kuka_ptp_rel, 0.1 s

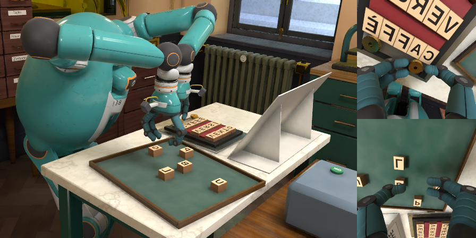R joints 115 100 -93 119 -77 80 65, 418 -355 83, 0 0 -100, -92 39 0, 38, tips 0 -28 129, 12 26 131, -12 26 131. L joints 128 31 -95 104 -76 70 10, 383 -59 34, 0 1 -100, 6 -100 -1, 29, tips 0 24 130, 12 -22 130, -12 -22 131. Torso joints 416. Base. Camera 705 -1323 523, -23 91 -34, 96 27 6

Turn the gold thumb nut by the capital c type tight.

R: PTP_REL {A1 -0.66, A2 -0.40, A3 -0.43, A4 -0.18, A5 -0.28, A6 -0.61, A7 -0.04}
L: PTP_REL {A1 0.59, A2 -0.47, A3 -1.73, A4 -0.11, A5 0.60, A6 -1.72, A7 12.42}
SET_torso({t1 3.0})
